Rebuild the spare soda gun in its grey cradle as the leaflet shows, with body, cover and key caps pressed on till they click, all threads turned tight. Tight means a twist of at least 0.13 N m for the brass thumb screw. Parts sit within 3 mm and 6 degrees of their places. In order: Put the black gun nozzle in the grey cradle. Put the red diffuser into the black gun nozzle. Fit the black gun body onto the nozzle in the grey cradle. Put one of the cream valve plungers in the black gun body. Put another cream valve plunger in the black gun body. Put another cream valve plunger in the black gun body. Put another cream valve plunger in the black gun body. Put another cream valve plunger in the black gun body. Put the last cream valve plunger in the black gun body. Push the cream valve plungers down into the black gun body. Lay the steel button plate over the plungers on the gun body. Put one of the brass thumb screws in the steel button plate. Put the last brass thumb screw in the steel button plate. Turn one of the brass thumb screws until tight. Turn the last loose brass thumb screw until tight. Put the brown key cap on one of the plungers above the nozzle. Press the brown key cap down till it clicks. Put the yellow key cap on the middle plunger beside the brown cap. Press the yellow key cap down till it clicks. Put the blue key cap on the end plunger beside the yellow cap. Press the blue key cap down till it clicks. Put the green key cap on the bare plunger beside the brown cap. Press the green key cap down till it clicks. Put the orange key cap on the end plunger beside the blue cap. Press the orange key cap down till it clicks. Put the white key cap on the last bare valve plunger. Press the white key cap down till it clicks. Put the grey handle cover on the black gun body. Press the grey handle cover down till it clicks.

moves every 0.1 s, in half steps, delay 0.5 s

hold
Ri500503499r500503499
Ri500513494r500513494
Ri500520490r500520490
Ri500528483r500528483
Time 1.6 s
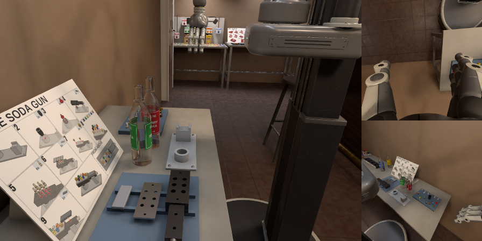C523 R521534602500600500482500402152t500408676i530590678m500590678r470590678e577415538

Ri500521485r500521485
Ri500511491r500511491
Ri500505496r500505496
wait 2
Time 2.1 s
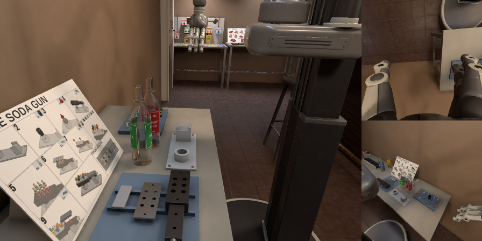C523 R521534602500600500482500402152t500408676i530606671m500590678r470606671e577415538

Ri500505496r500505496 B495500500
Ri500504496r500504496 B482500500
B468500501
Ri500501499r500501499 B462500501
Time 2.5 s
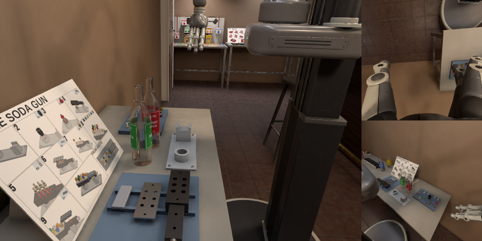C523 R521534602500600500482500402152t500407676i530619662m500590678r470619662e577415538

B467500501
B481500501
hold
hold
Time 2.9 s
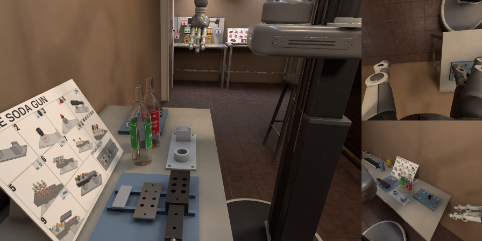C523 R525534601501600500483500402152t500407676i530624658m500590678r470624658e580415537

hold
hold
hold
hold
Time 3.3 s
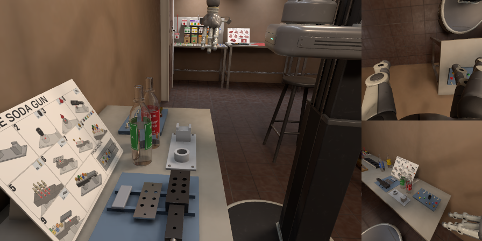C523 R538534598500600500483500402152t500407676i530625657m500590678r470625657e593415535

R498500499t500501500m500499500
R492502492t500509500m500491500
R481506480t500512500m500488500
R460514464t500511499m500489499
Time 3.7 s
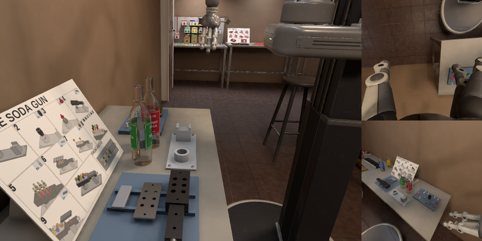C523 R537534599500600500483500401152t500407676i530625657m500590678r470625657e593415535

R441520450t500509499m500490499
R432524439t500507500m500489500
R427526434t500507500m500488500
R426528431500502500500t500507500m500488500
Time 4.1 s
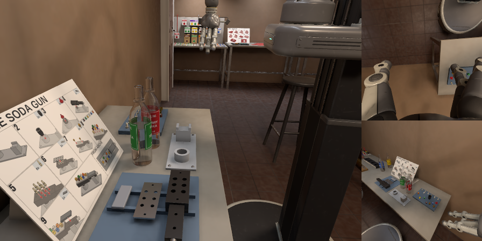C523 R536534598500600500483500402152t500410676i530624657m500587679r470624657e593415535

R425530433t500507500m500488500
R425530433t500507500m500488500
R425528433t500508499m500488500e452514499
R426528431499502502500t500509499m500488500
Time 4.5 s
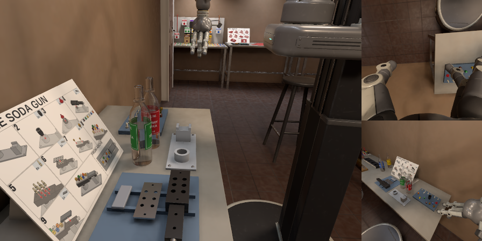C523 R522539586500600500483500402122t500424676i530624657m500570678r470624657e586414534

R426528431t500510500m500488500
R425528433t500510500m500488500
R425528433500500500500t500510500m500490500
R425526433500502500500t500510500m500495500
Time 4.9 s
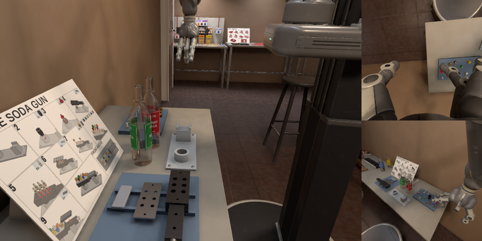C523 R505546571501600500482500402100t500432676i530624657m500555678r470624657e574415533

R425526433t500510500m500496500
R423526433t500512500m500498500
R426526431t500512500
R429522435t500503500m500493499
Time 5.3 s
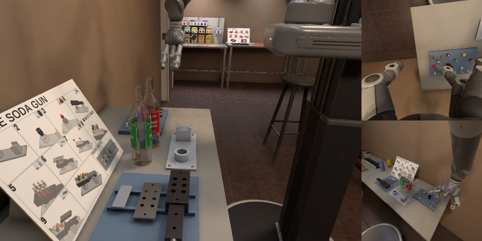C523 R489552556500600500480500402075t500442676i530624657m500541678r470624657e562419531

R434520440t500515497i500495504m500474493r500495504e450530480
R445520451t500502500i500500499m500499500r500500499e459528484
R460518464t500503500i500501499m500508501r500501499e468522487
R477512479
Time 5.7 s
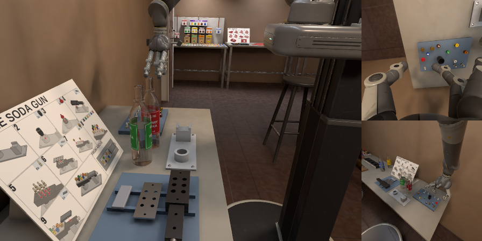C523 R472558540501600500479500402058t500454676i530624657m500536678r470624657e547424527

R488508490m500507501
R497504497
hold
R502500501500502500500
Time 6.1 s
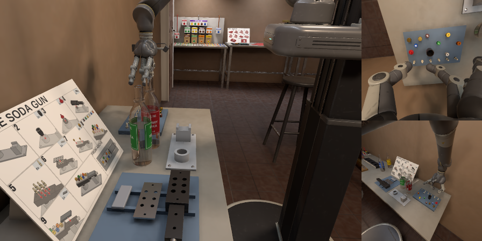C523 R459563529501600500480500402034t500464675i530622659m500521675r470622659e535431522

hold
R500500500
hold
hold
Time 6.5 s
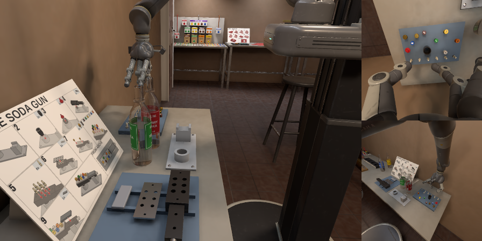C523 R456565526500600500480500402049t500462676i530625657m500535678r470625657e532433521

R501506498
R502516494500502500500
R503534490498510501500
R502552486498518501500
R503564482498526501500
R504568478498528501500
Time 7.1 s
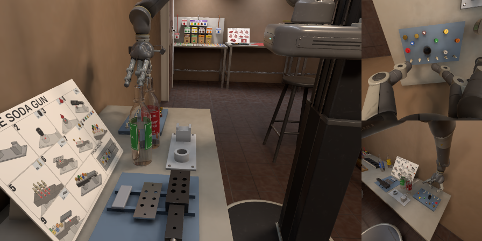C523 R456565526500600500479500402049t500462676i530625657m500535678r470625657e532433521

R505558483498522501500
R503546488498514501500
R502532494499508502500
R499516498499502502500
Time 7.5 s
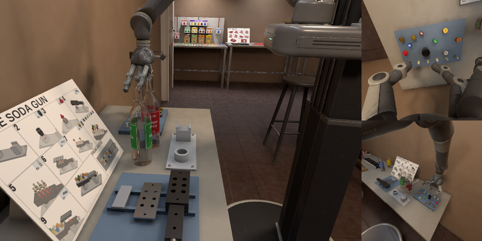C523 R456572524500600499471499404049t500462676i530625657m500535678r470625657e530437521

R501506498
hold
hold
hold
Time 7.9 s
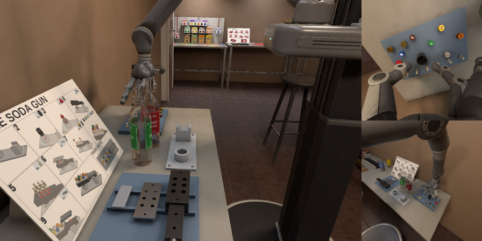C523 R457586520499600497455497411049t500462676i530625657m500535678r470625657e526445521

hold
hold
hold
R500510500t500504500m500495500
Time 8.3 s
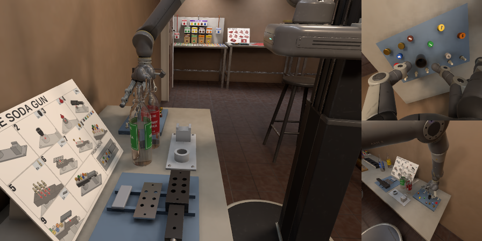C523 R457588520498600497455496411049t500462676i530625657m500535678r470625657e525446521

R500518500
R500520500t500504500
R500518500t500504500m500496500
R502514499t500504500m500496500
R500508500t500504500m500496500
Rt500504500m500496500
R500502500t500504500m500496500
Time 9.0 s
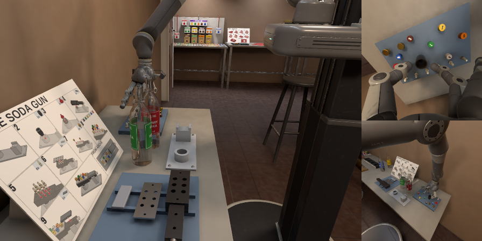C523 R457589520498600497455496411046t500464676i530625657m500533678r470625657e525448521

Rt500504500m500496500
Rt500501500m500497499
Rt500505499i500496504m500491497r500496504
Rt500509497i500493506m500484494r500493506
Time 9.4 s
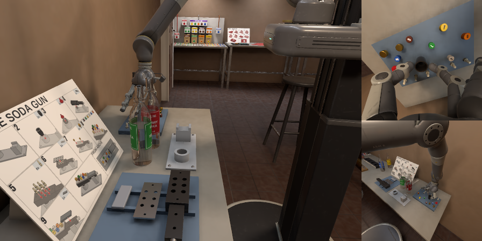C523 R457593520498600496455496411035t500469675i530625657m500527678r470625657e524450521

Rt500510496i500493506m500483494r500493506
R500494500t500511497i500492506r500492506
R502488499t500511497i500492506r500492506
R512482495i500492506r500492506
R528480489i500492505r500492505
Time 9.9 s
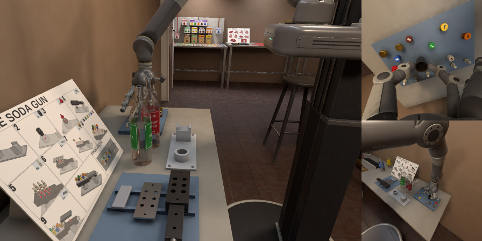C523 R457593520498600497455496411030t500472676i530625657m500525678r470625657e524450521

R551474481i500492505r500492505e524454505
R572470472i500492505r500492505e532440503
R584468465i500492504r500492504
R592468461500498500500
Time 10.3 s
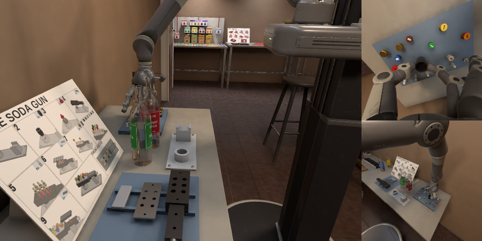C523 R457592520498600497455496411028t500472675i530615665m500524677r470615665e524449521

R590468459
R589470456499496498500i500495502r500495502
R587472449
R582472446501498498500
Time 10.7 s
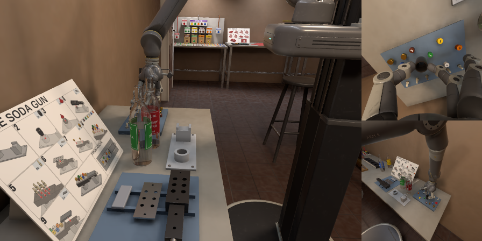C523 R465587517498600497455496411028t500472675i530606671m500524677r470606671e529439521

R574474436501496498500
R565478425
R547486420
R529492417500498500500e470478421
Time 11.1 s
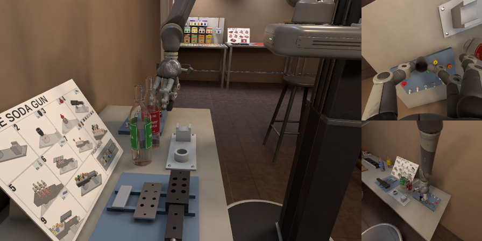C523 R488579507497600497456496410028t500473675i530598675m500524677r470598675e535423516

R516500413500496500500e463488415
R504506412e460498406
R494510411501498498500e461506402
R488516409
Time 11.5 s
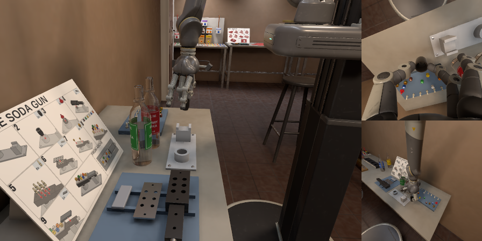C523 R505574492498600497458496409028t500473675i530595676m500524677r470595676e535411503

R483520406500498500500
R477524404500496500500
R474526406
R475528412
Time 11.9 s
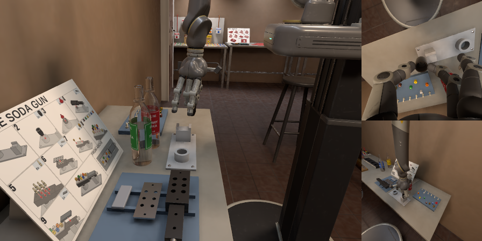C523 R509573473497600497460496409028t500473675i530595676m500524677r470595676e527407482

R479528419
R483524435498498499500
R488520455
R492514475
